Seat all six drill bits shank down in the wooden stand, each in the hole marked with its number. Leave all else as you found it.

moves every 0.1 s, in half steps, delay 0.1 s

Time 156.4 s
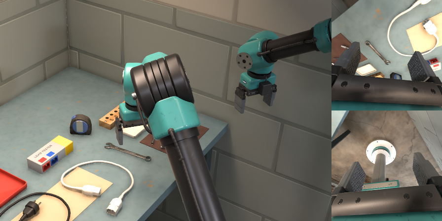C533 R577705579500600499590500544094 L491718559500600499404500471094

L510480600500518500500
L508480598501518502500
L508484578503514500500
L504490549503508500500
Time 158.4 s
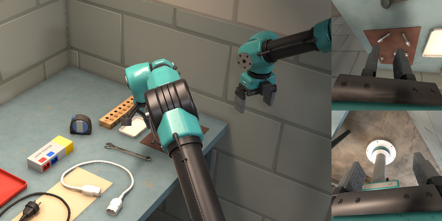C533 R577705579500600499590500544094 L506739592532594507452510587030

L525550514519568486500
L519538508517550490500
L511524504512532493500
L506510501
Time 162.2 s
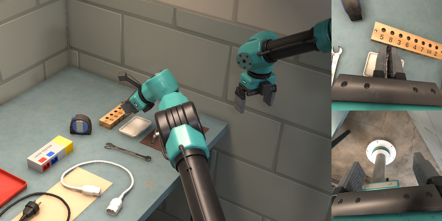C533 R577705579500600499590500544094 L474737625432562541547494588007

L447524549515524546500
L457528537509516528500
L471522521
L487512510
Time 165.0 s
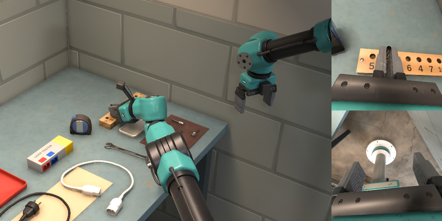C533 R577705579500600499590500544094 L465748634426542552558500582014

hold
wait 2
L511494492
L524488482502496496500
L533480473518478487500
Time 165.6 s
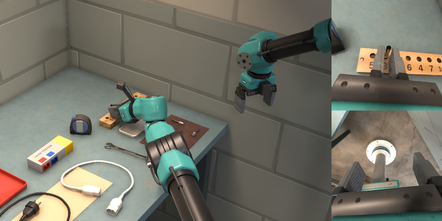C533 R577705579500600499590500544094 L466747633426542552557500582013

L533482468533458478500
L529484466544444472500
L525490469550438470520
L525494469553434468500
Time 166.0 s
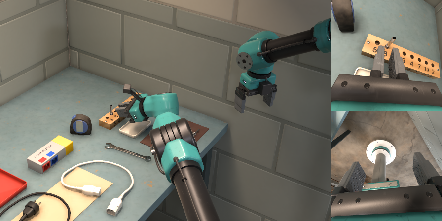C533 R577705579500600499590500544094 L473743627418543538526469591013

L525494469553434468500
L525496469555436469500
L526500468553436471500
L527500470553434471500
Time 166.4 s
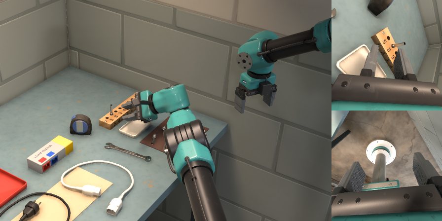C533 R577705579500600499590500544094 L478742620416551518475434571033

L530500470555432469500
L530502473553434471500
L531502475553434471500
L532506479550432470500
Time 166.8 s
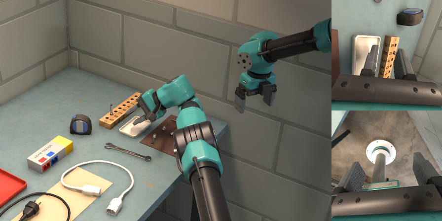C533 R577705579500600499590500544094 L485742614425566502436426518033

L528502481549432471500
L532506486547430473500
L530500487547428470500
L532506493545430469500
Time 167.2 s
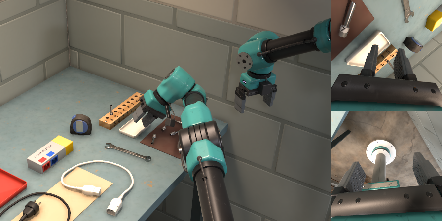C533 R577705579500600499590500544094 L492744611442581494428446456033

L529500496543428471500
L530506500540426470500
L527502503537426470500
L527504510536424468500
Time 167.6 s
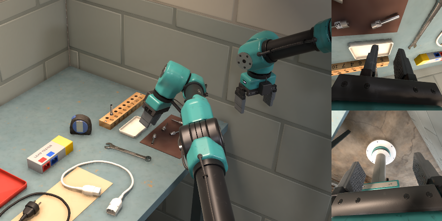C533 R577705579500600499590500544094 L498744610464593496458481412033

L527502513533424468500
L526504515531424467500
L526504518529424469500
L524504522528424467500
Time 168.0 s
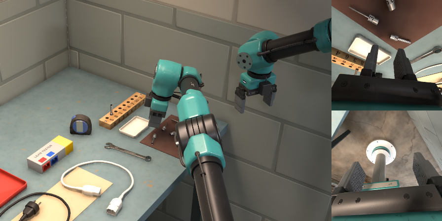C533 R577705579500600499590500544094 L504745613487599507512508401033

L523504525525422464500
L520506527523422463500
L517506527523424463500
L515506524521426464500
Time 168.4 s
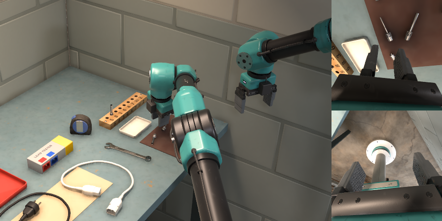C533 R577705579500600499590500544094 L509746619505597523567514427033

L514506522518432467500
L510506517513450473500
L504502509507468482500
L501500504504486492500
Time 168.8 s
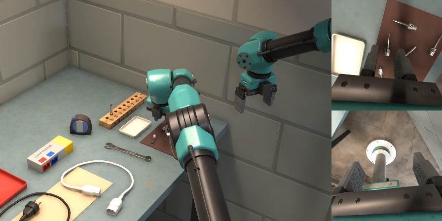C533 R577705579500600499590500544094 L511748623512592537593502464033

hold
L500500500500500500500
hold
hold
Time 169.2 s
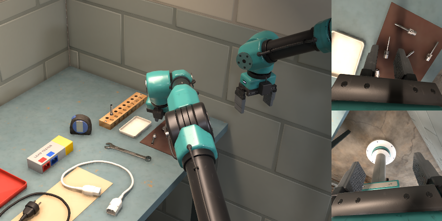C533 R577705579500600499590500544094 L512747623513591539595500468033

L503514500500502500500
L506528501500504500500
L506534501
L503528500
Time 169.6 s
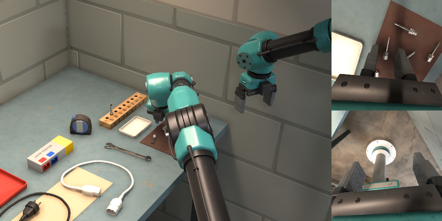C533 R577705579500600499590500544094 L512751623514591538594500466033

L502524499
L502518499
L500510500
L500506500
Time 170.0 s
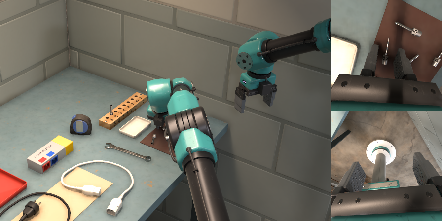C533 R577705579500600499590500544094 L513756623513591538594500466033

hold
hold
L500500500500502500467
hold
L498500501500500500500
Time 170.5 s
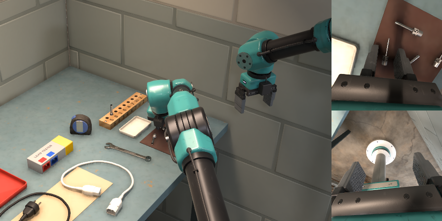C533 R577705579500600499590500544094 L513756623514591538594500466026

hold
hold
hold
hold
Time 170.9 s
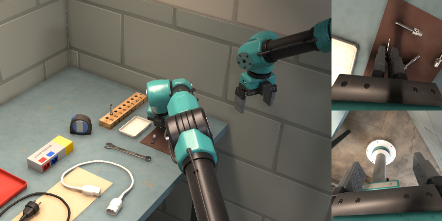C533 R577705579500600499590500544094 L513756623514591538594500466010

hold
L500486500
L502468496500504500500
L509450478500524500500
L518450457498546501500
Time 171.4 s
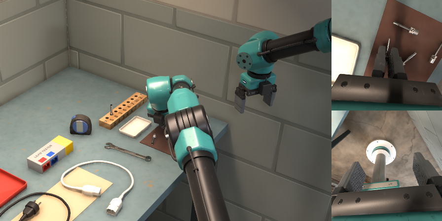C533 R577705579500600499590500544094 L513750621516591537591500459010

L528464434497566500500
L534490422497578500500
L532518422499576498500
L527540435500564497500
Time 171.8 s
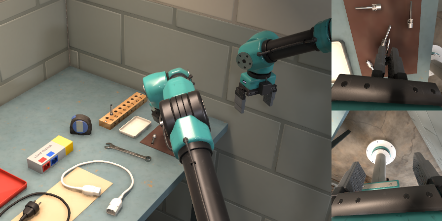C533 R577705579500600499590500544094 L520747606532592524559501419010

L514546462500538497500
L506542485
L502528496
L500514500
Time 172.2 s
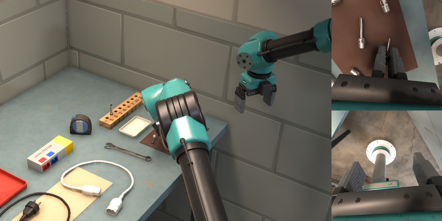C533 R577705579500600499590500544094 L522756601537591518544500410010

hold
L500502500
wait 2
L500500500498500501514
hold
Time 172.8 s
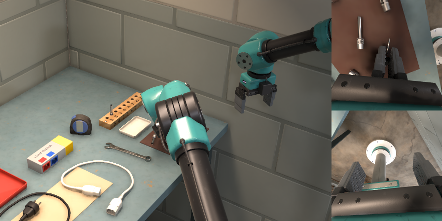C533 R577705579500600499590500544094 L522756601536591518545500410010

hold
hold
hold
hold
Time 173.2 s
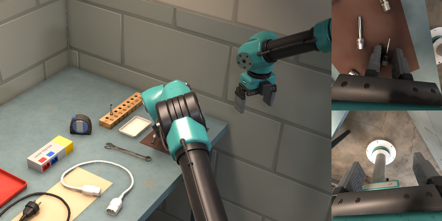C533 R577705579500600499590500544094 L522756601536592518545500410024

L500486500
L501472502498500501500
L505460504490502517500
L510458507477504537500
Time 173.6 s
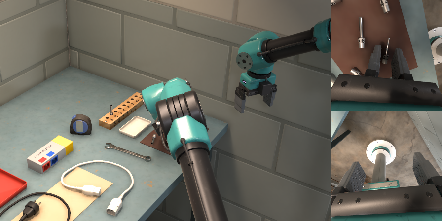C533 R577705579500600499590500544094 L522752602534592517545499410024

L517470510468504554500
L518488511464502566500
L520500510468500571500
L514502505479498556500
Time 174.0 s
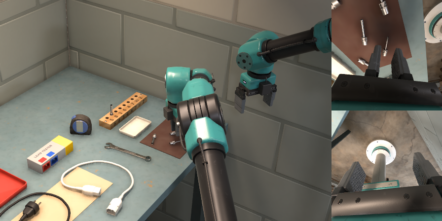C533 R577705579500600499590500544094 L525747604494600494543497410024

L507504502489500528500
L500502500496500508500
hold
hold
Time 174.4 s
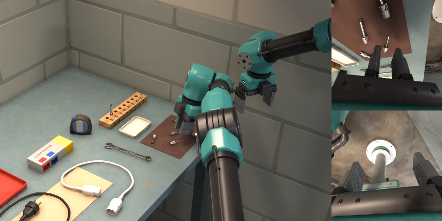C533 R577705579500600499590500544094 L526747604476596486544498410024

hold
hold
R518496494 L499506498498500507500
R536492488 L496514498497500512500
R550486483 L496520498495500516500
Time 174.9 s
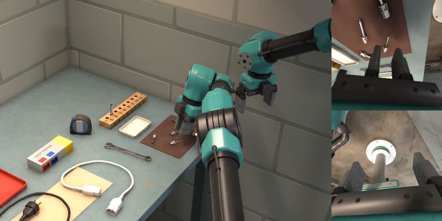C533 R580705578500600499590500544094 L526748604473595485544499410024

R556486478 L492522496493500518500
R561484477 L494526495495500514500
R554486482 L491526494499500508500
R542488486 L492522496
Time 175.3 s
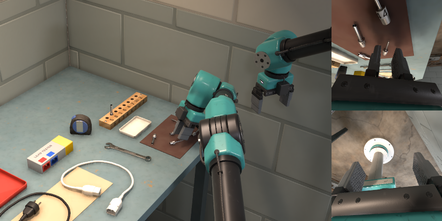C533 R592702574500600500590500544094 L525753603463591482545500410024

R529494489 L493514498
R515496494 L496508498
L497504500
hold
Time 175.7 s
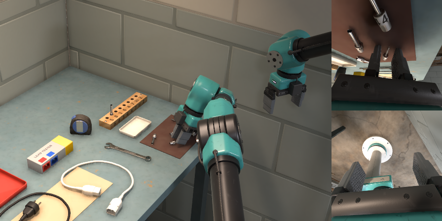C533 R597700572500600499590500544094 L524756602462591482545501410024

R500500500 L500502500498500501500
L500502500498500501476
hold
hold
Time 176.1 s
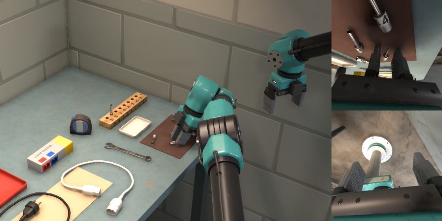C533 R597700572500600499590500544094 L523756602462590481545500410019

hold
hold
hold
hold
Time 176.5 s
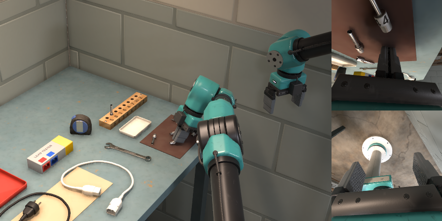C533 R597700572500600499590500544094 L523756602462590481545500410002

hold
L500484500
L497468500498506501500
L486454501485528506500
L474454502470552513500
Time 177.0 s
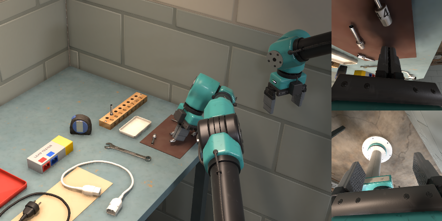C533 R597700572500600499590500544094 L523752602460590481541499409002

L465464506459566515500
L460472510453570517500
L458480511449572518500
L456482515447572519500
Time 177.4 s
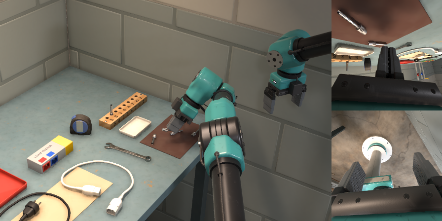C533 R597700572500600499590500544094 L515744604441578479495470405002

L454486519444570519500
L455486523442568519500
L455486526440566520500
L454488529437566519500
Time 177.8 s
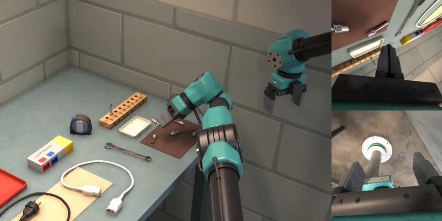C533 R597700572500600499590500544094 L505740608422561485459433439002

L454490532437564519500
L455490533437562519500
L456492538436562520500
L454494539434560522500
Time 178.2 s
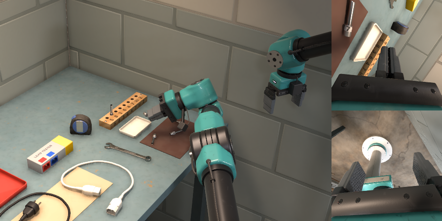C533 R597700572500600499590500544094 L496738615411545500455411499002

L457496539434560522500
L457496539436560520500
L458498541434560522500
L460500540434560522500
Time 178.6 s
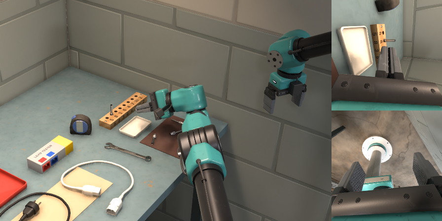C533 R597700572500600499590500544094 L486737623409536521482420558002

L463504537434560522500
L462504536435560523500
L465508533438562524500
L465510531441562524500
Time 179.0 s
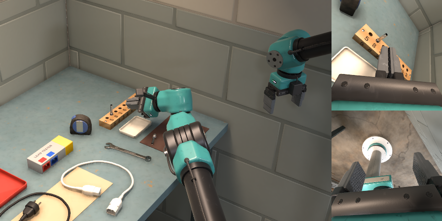C533 R597700572500600499590500544094 L478738631417536542526459587002

L467516532445560523500
L467524532454552522500
L469522528472532513500
L476522521491514504500
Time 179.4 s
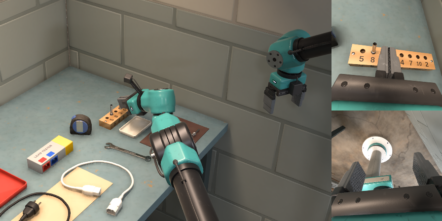C533 R597700572500600499590500544094 L471742638431542558564499577002

L488512511
hold
hold
hold
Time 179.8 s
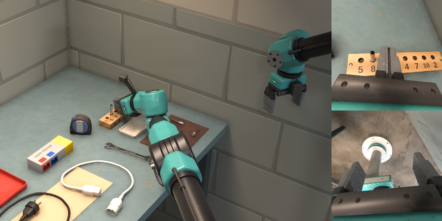C533 R597700572500600499590500544094 L468744640432543560566501575002

L498504501
L498508501
L500510500
L499508498
